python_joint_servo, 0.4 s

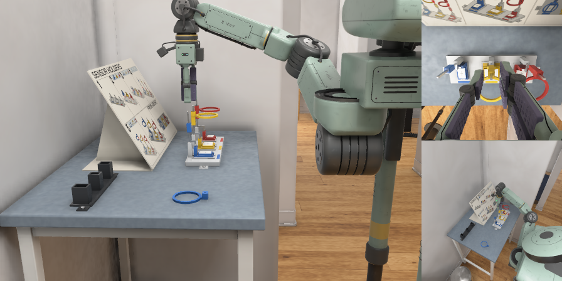R joints 89 112 -72 76 -72 111 -7, 591 -404 172, 1 0 -100, 0 -100 0, 24. Torso joints 574. Base. Camera 420 823 369, 8 -96 -26, -100 -8 -2
arm.servo_j([1.559, 1.952, -1.265, 1.319, -1.255, 1.932, -0.120])
arm.gripper.move(0.024)
torso.move(0.574)
base.move(0.000, 0.000, 0.000)

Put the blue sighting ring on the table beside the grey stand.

arm.servo_j([1.542, 1.955, -1.243, 1.343, -1.245, 1.945, -0.208])
arm.gripper.move(0.027)
